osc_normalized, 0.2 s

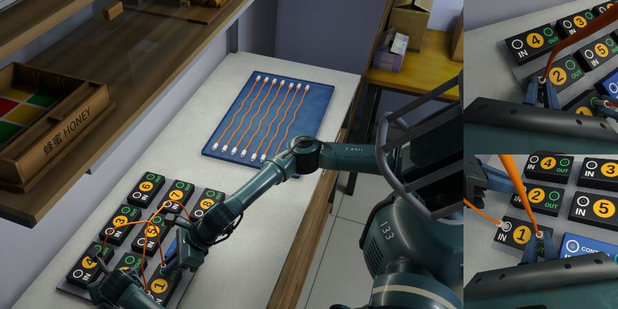R 597 141 881, 56 29 -77, 48 -88 2, 13. L 697 236 881, 49 -42 -77, -65 -76 0, 13. Base. Camera 169 760 1882, 29 -70 -65, -93 -38 0

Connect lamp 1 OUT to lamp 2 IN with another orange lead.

[0.000, 0.000, 0.000, 0.003, -0.003, 0.000, 1.00, 0.000, 0.000, 0.000, 0.000, 0.000, 0.000, 1.00, 0.000, 0.000, 0.000]
